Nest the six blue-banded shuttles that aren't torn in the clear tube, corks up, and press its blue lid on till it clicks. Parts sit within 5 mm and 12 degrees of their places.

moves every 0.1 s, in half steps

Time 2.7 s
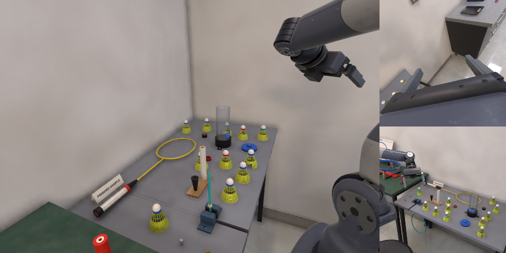C522 R608534402578554533538501408110e581477304

hold
B501498500
B502492500
B504483500
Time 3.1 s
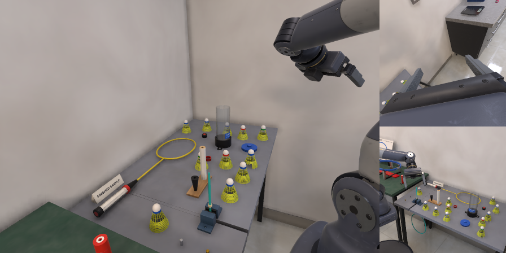C522 R609534404578553533538501408110e582477306

B506475500
B508467500
B510460500
B512454500
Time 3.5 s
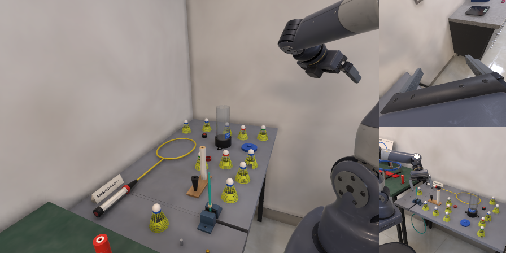C522 R617534418578553533538501408110e589477318

B513448499
B514444499
B515441500
B517436500
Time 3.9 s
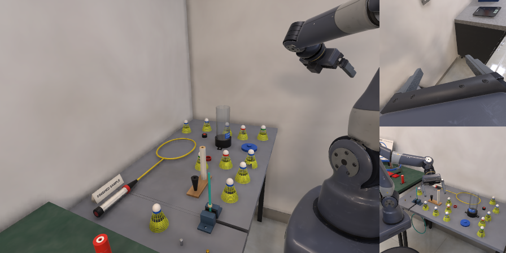C522 R630534441578553533538501408110e601477340

B517434500
B517433500
B517433500
B517433499
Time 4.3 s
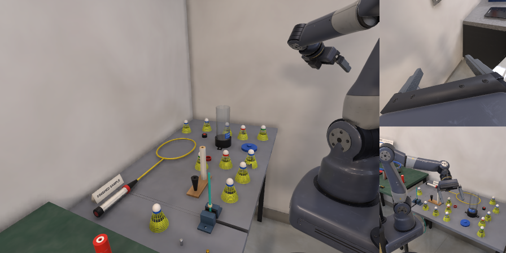C522 R646534468578554532538501408110e616477367

B516437499
B515441500
B514444500
B513448500
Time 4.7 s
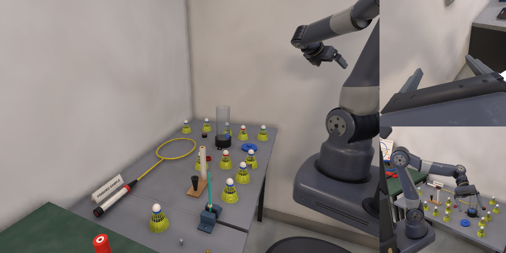C522 R659534491578554532538500407110e630477391

B512454500
B510460500
B508468500
B506476500
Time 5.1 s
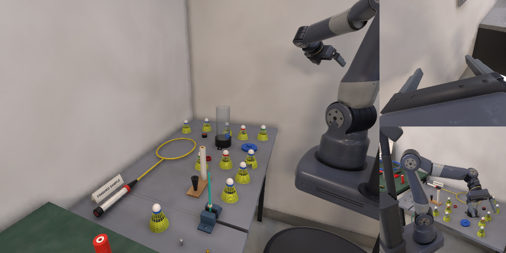C522 R668534506578554532538500407110e639477407

B504484500
B502492500
hold
hold
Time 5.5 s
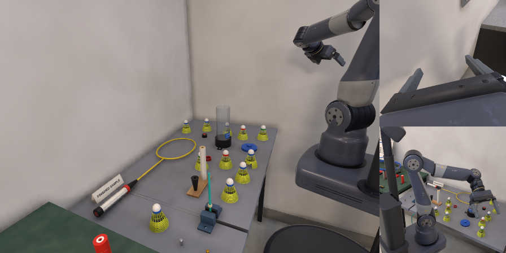C522 R669534508578554532538500407110e642477411

hold
hold
R496502499500498500460
R478512485497488501460
R455522473496476500460
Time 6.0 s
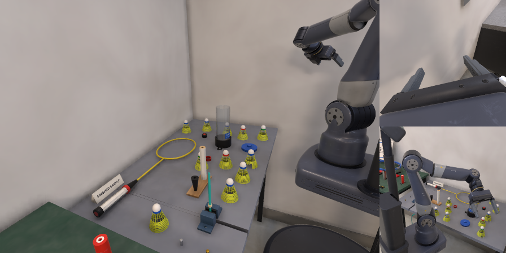C522 R667535507576554535542500409097e643478409

R441528463494470500460
R434532459493466502462
R432534458493464502500
R430536457493464502500
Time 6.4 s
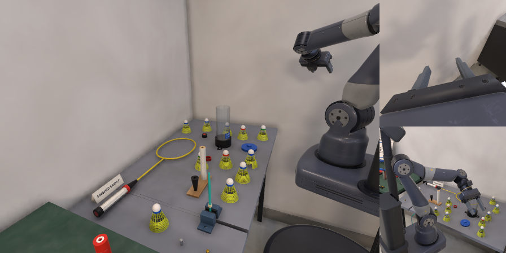C522 R653541498566556551563496422061e652481398

R429538457493464502500
R429538455491464501500
R427538454490464503500
R425538453492464504500
